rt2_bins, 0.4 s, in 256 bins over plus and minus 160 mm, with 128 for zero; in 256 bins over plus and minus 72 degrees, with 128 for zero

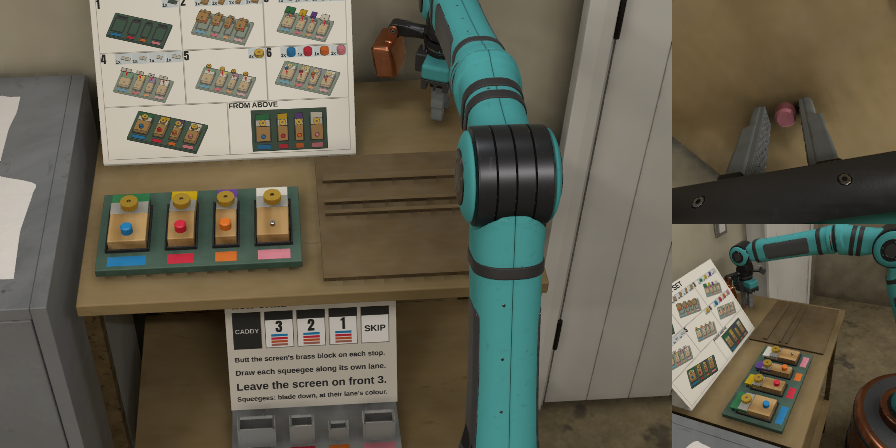R 792 -248 15, 0 0 -100, -76 65 0, 27. Camera -591 485 1211, 68 -26 -69, -37 -93 -1

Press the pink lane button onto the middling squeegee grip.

0 128 129 128 128 128 128 255
